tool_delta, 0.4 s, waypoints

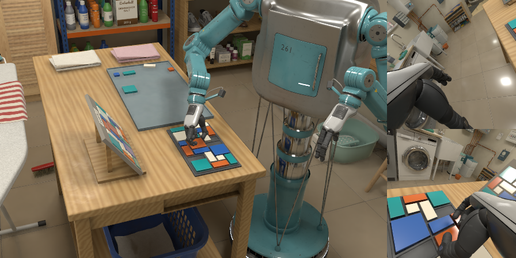R 49 899 1323, 28 94 -19, -56 0 -83, 20, tips 16 22 107, 17 71 107, 7 44 74. L 434 776 1140, 1 100 2, 62 -3 78, 96, tips 15 12 123, 21 -106 124, 4 -106 125. Base. Camera 1782, 2 54 84, 100 -3 0

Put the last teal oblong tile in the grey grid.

R476487488482500551499t500500500i500500500m500500500 L500500500 B500500500
